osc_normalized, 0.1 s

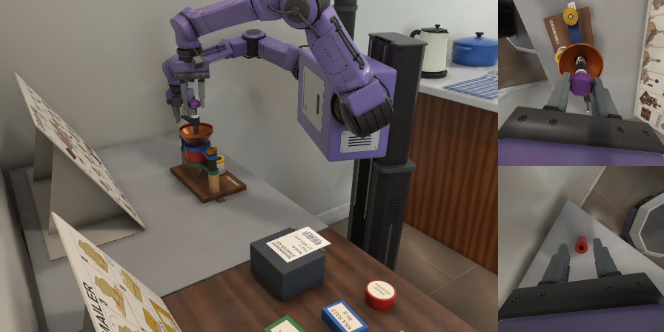R 508 -395 73, -7 -16 -99, -93 38 0, 40. L 473 -9 255, 0 0 -100, 100 1 0, 36. Base. Camera 489 1142 613, -13 -89 -44, -99 16 -2

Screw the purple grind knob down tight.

[0.000, 0.000, 0.000, 0.000, 0.000, 0.000, 0.15, 0.000, 0.000, 0.000, 0.001, -0.001, -0.302, 1.00, 0.000, 0.000, 0.000]
